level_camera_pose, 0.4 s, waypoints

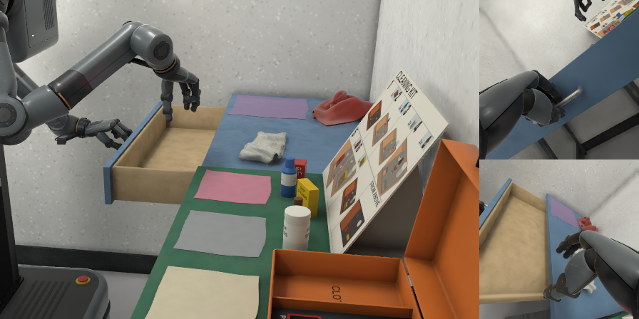R -138 414 1410, 4 100 8, 52 -9 85, 72, tips 17 2 124, 28 91 124, 6 91 125, -13 41 67. L -336 626 1708, 72 69 -7, -69 72 6, 0, tips 15 -41 122, 24 -57 124, 6 -56 123, -14 -43 56. Base. Camera 1336, 1 36 93, 100 -3 0
R465603602504600508552491585072t500500500i500500500m500500500r500500500 L416657677572569493431572506000t500500500i500500500m500500500r500500500 B500500500

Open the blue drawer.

Rr500500499 L416656677572569493431572506039t502527501i502480501m500478500r500501505
